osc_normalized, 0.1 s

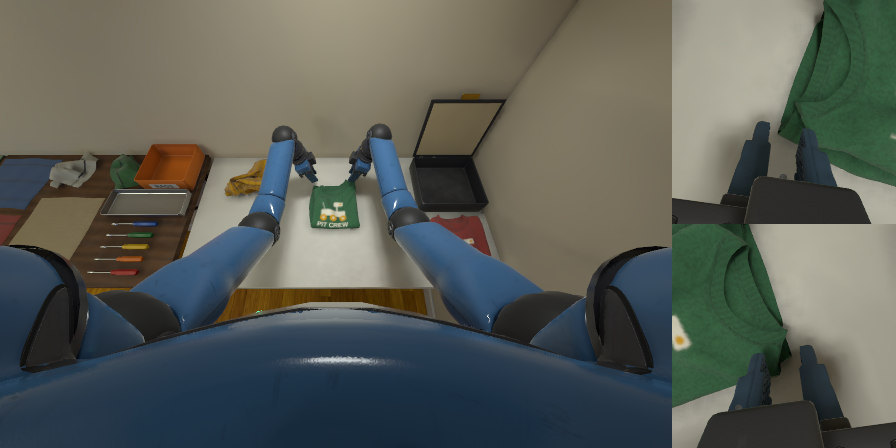R 675 -65 85, 8 31 -95, 99 -12 5, 28. L 673 93 84, 11 -31 -95, -98 -21 -4, 25. Base. Head 0 63. Camera 94 0 796, 45 0 -89, 0 -100 0

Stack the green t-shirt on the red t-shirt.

[0.000, -0.015, 0.039, 0.005, -0.044, -0.021, 0.41, -0.002, 0.018, 0.039, 0.014, -0.055, -0.014, 0.36, 0.000, 0.000, 0.000, 0.000, 0.000]
